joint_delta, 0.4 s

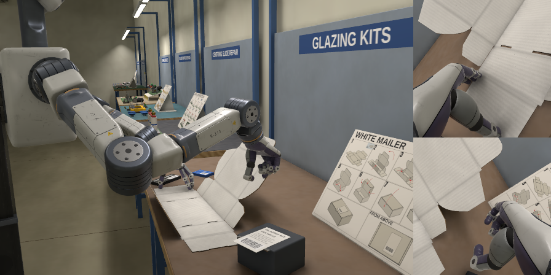R joints 18 57 -6 97 63 -75 -7, 533 -439 156, -8 -2 -100, 96 28 -9, 27, tips 16 18 106, 16 76 107, 6 43 75, -10 40 66, -21 39 60. L joints 60 38 -95 103 34 -42 44, 505 57 14, 3 -1 -100, -76 65 -3, 96, tips 16 13 122, 21 -106 124, 4 -106 124, -13 -107 122, -28 -104 102. Torso joints 807. Base. Camera -102 -1285 480, 48 86 -18, 87 -49 -3

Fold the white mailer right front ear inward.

R306509661574544562608509t498494506i498508508m500500500l500500500 L485499491480498514497493t499494501m500522503 T499 B500500500
